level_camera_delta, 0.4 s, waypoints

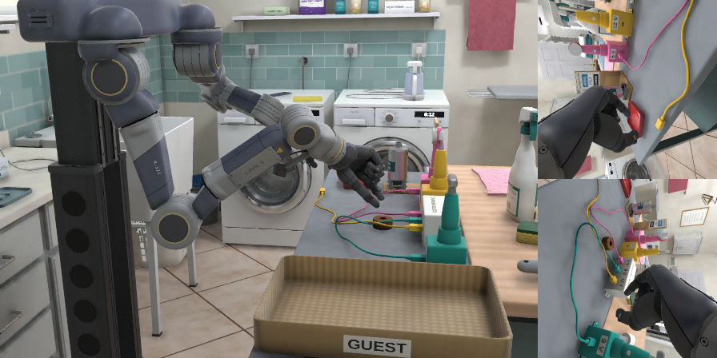R 209 387 1232, 62 76 -21, 35 -2 94, 15, tips 16 26 124, 15 69 126, 7 43 72, -10 41 63, -22 40 57. L 135 428 1672, 19 74 65, -95 -2 31, 16, tips 15 -25 124, 15 -69 126, 6 -43 74, -10 -41 66, -21 -39 59. Base. Camera 517, -1 27 96, 100 2 0

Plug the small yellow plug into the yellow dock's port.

R431471434507531510501t499499500i500499500m500501502r500500503l500500501 L498530504506487496499t500500500i500500500m500500500r500500500l501500499 B500500500
